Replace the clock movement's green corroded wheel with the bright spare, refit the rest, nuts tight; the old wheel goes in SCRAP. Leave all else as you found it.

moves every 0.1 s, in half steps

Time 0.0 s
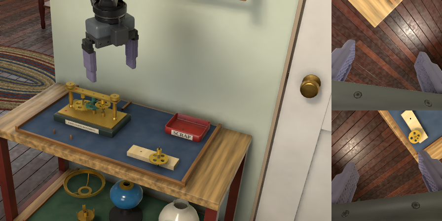C530 R476600470501599512579492561094e472506393 L375616528514599492522489403094e297534554

R500500500500500500460
R497504500500516500460
R491510502501542502460
R486518501504566505500
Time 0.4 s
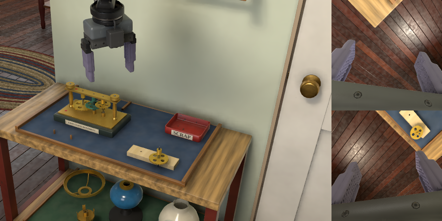C530 R475601471503599512590492543079e472507393 L375616528514599492522489403094e297534554

R483522501506584505460
R481522502508594504469
R478524501509596505500
R480524500510598507500
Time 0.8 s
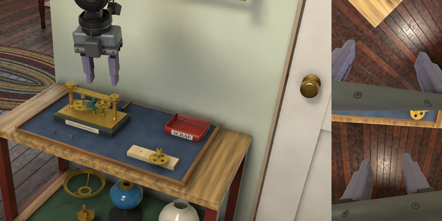C530 R470606471508599514596496474041e472508394 L375616528514599492522489403094e297534554

R481524502510598507500
R481524502512598509500
R478524501513598507500
R480524500515596506500
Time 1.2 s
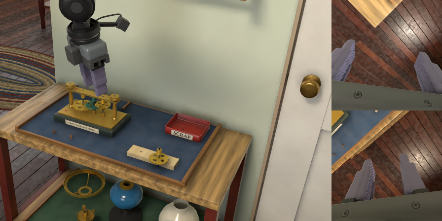C530 R466612471514598515553506416040e472511395 L375616528514599492522489403094e297534554

R478524501516596508500
R480524500519596511500
R481524502520596510500
R481524502520596510500
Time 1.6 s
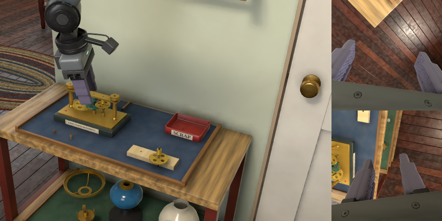C530 R462617471519597517484521404040e473516396 L375616528514599492522489403094e297534554

R478524501521596511500
R481524502523594510500
R483522501523590510500
R484520502520576510500
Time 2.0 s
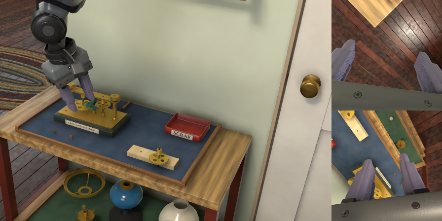C530 R458622472524595519425531441040e473522398 L375616528514599492522489403094e297534554

R488514501516556508500
R493508500510534503500
R497502500503514500500
hold
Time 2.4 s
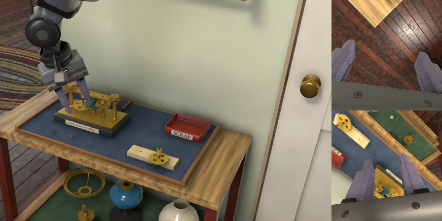C530 R456624472526595519414532460040e472525399 L375616528514599492522489403094e297534554

hold
hold
B504501501
B516504504
B530509509
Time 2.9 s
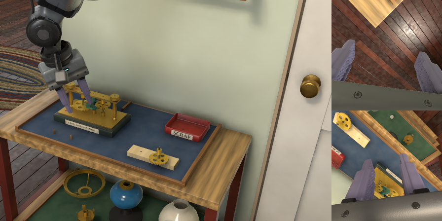C530 R456624474526595519414531459040e473525402 L375617530514599492523489403094e297535556

B543513513
R499500506 B551515515
B554516515
B551515514
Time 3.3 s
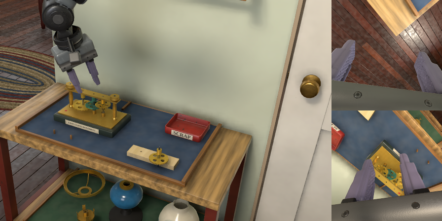C530 R457624498525595520416532456040e477525430 L374616551514599493527489404094e295534576

B543513512
B531509509
B517505505
hold
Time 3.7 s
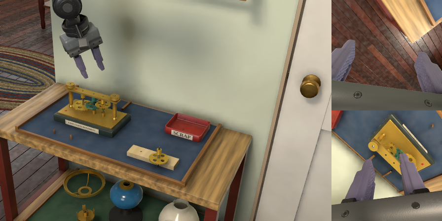C530 R458624521524595521417532453040e479525449 L372616572514599493530489405094e293534590

hold
hold
hold
hold
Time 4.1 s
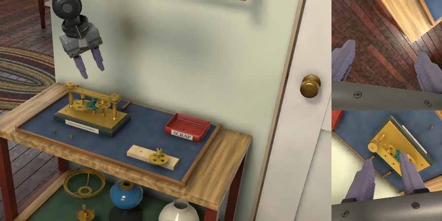C530 R458624520524595521417532453040e479525449 L372616570514599493530489405094e293535590

hold
L500502500
R500510500e500510500 L500510500e500510500
R500526500e500526500 L500526500e500526500
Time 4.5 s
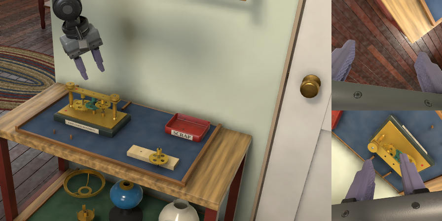C530 R458625520524595521417532453040e479526449 L372618571514599493530489405094e293535590

R499540498e500540500 L499540498e500540500
R500544500e500544500 L500544500e500544500
R500538500e500540500 L500538500e500540500
R501524502e500526500 L500524500e500526500
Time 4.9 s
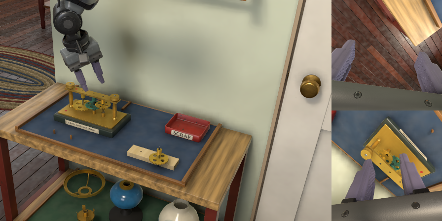C530 R458634520524595521417532453040e479535449 L372627571514599493530489405094e293544590

hold
hold
R509506508503528510500
R517514515506558521500
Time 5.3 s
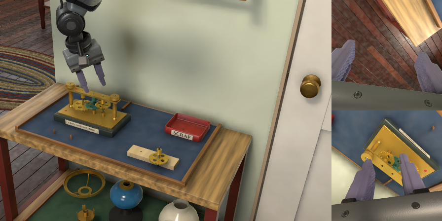C530 R459636521522596519410528467040e479537449 L372627571514599493530489405094e293545590

R524516525507580525500
R528520526505596529500
R531522527503602530500
R531520527501604527500
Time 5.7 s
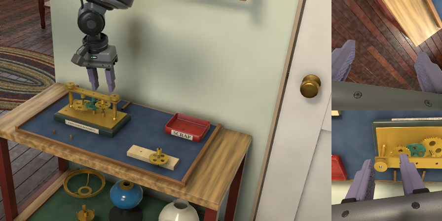C530 R464639527513599511404509527040e478544454 L372627571514599493530489405094e293545590

R531522527497604522500
R528524526495600519500
R523524523494584515500
R518522517493564510500
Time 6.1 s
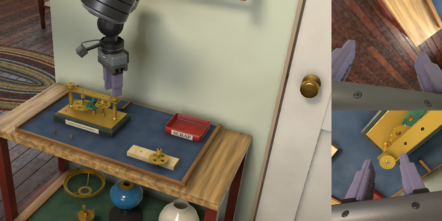C530 R471645532501600501451500587040e476553462 L372627571514599493530489405094e293545590

R509530508496536505500
R502534503
R499524498
R500508500
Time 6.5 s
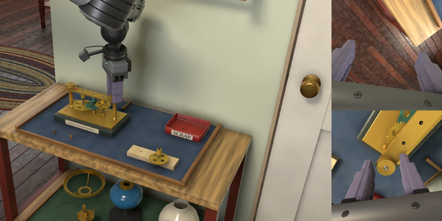C530 R471650533500600500460500592040e475557464 L372627571514599493530489405094e293545590

hold
hold
L500500500
hold
R500500500500500500460
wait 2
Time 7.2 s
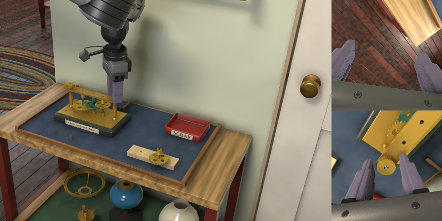C530 R472650533500600500460500592040e475557464 L372627571514599493530489405094e293545590

hold
hold
hold
hold
hold
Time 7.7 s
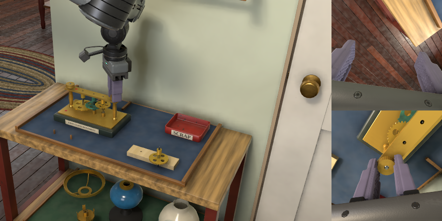C530 R472650533500600500460500592025e475557464 L372627571514599493530489405094e293545590

R500500500500472500500
R500500500500426500500
R500500500500392500500
R500500500500382500500
